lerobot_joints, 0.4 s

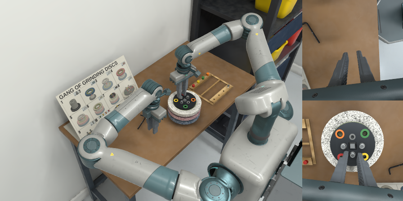R joints 118 45 -115 118 -75 78 80, 526 -233 138, 0 0 -100, 24 97 0, 22. L joints 96 23 -83 115 98 -96 -1, 493 39 147, 0 0 -100, -100 7 0, 22. Torso joints 660. Base. Camera -75 694 1275, 45 -51 -73, -77 -64 -2
{"right_j1.pos": 117.7, "right_j2.pos": 45.2, "right_j3.pos": -114.8, "right_j4.pos": 117.7, "right_j5.pos": -74.8, "right_j6.pos": 77.6, "right_j7.pos": 80.4, "right_grip.pos": 18, "left_j1.pos": 95.6, "left_j2.pos": 22.9, "left_j3.pos": -83.2, "left_j4.pos": 115.4, "left_j5.pos": 98.3, "left_j6.pos": -95.7, "left_j7.pos": -1.0, "left_grip.pos": 17, "t1.pos": 660.2, "forward.pos": 0.0, "left.pos": 0.0, "turn_left.pos": 0.0}

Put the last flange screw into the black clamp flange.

{"right_j1.pos": 118.1, "right_j2.pos": 45.2, "right_j3.pos": -114.6, "right_j4.pos": 117.6, "right_j5.pos": -74.4, "right_j6.pos": 78.0, "right_j7.pos": 80.2, "right_grip.pos": 18, "left_j1.pos": 95.5, "left_j2.pos": 22.9, "left_j3.pos": -83.3, "left_j4.pos": 115.4, "left_j5.pos": 98.3, "left_j6.pos": -95.7, "left_j7.pos": -1.0, "left_grip.pos": 17, "t1.pos": 660.2, "forward.pos": 0.1, "left.pos": 0.0, "turn_left.pos": 0.0}
